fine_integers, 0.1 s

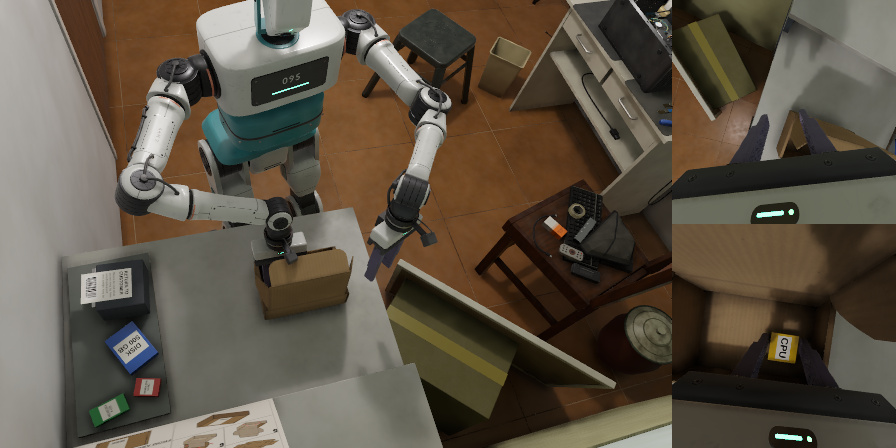R 490 -179 860, 29 -7 -95, -24 -97 0, 56. L 610 16 1025, 16 -18 -97, 25 -94 22, 55. Base. Camera 947 -442 2144, -38 33 -87, 48 87 12
48963,-17908,86026,30504,-3677,4636,5586,60993,1554,102526,29032,3933,2010,5508,0,0,0

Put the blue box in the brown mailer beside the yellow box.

48757,-17891,86839,30504,-3684,4637,6186,60983,1555,102538,29026,3930,2018,5508,-8,-2,-3
